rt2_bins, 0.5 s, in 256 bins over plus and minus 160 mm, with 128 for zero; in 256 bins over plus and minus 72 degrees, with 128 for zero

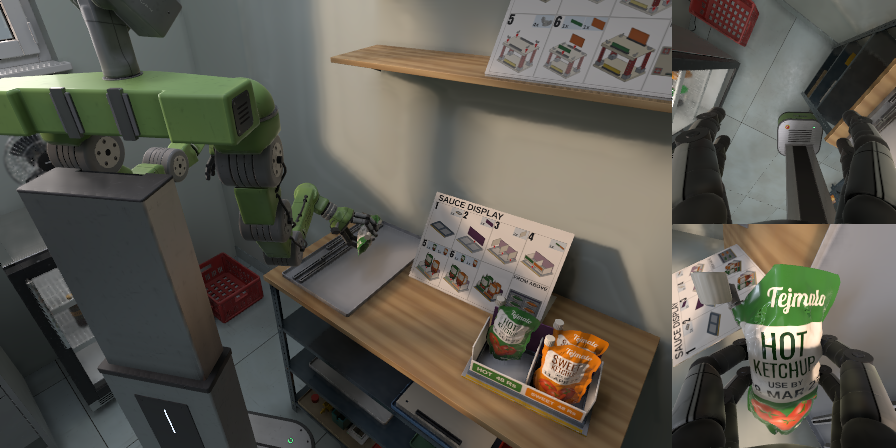R 519 -366 123, 4 -81 -58, -5 58 -81, 44, tips 18 -31 147, 18 29 148, -18 29 148, -18 -29 147. L 613 173 275, 0 0 -100, 0 -100 0, 126, tips 18 74 147, 18 -74 147, -18 -74 147, -18 74 147. Base. Camera -625 -560 931, 81 22 -54, 23 -97 -5

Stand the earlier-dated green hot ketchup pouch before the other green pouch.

0 135 124 132 115 159 153 194 128 126 128 128 130 128 128 130 128 128 126 128 128 128 128 128 128 128 0 128 128 128 128 128 128 128 128 128 128 128 128 128 128 128
